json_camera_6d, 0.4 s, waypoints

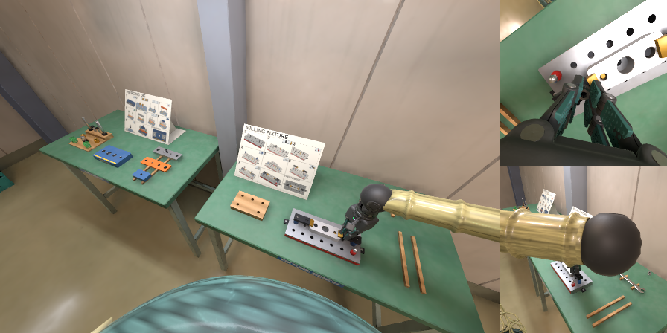R 389 260 730, 0 71 70, -33 -66 67, 14. Base. Camera 1644, 0 -71 -70
{"arm": {"position": [0.389, 0.260, 0.730], "rotation": [-0.944, 0.234, -0.234, -0.331, -0.662, 0.673], "gripper": 0.014}, "base": [0.000, 0.000, 0.000]}

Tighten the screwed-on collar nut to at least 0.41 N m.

{"arm": {"position": [0.390, 0.260, 0.729], "rotation": [-0.954, 0.212, -0.214, -0.301, -0.669, 0.679], "gripper": 0.027}, "base": [0.000, 0.000, 0.000]}
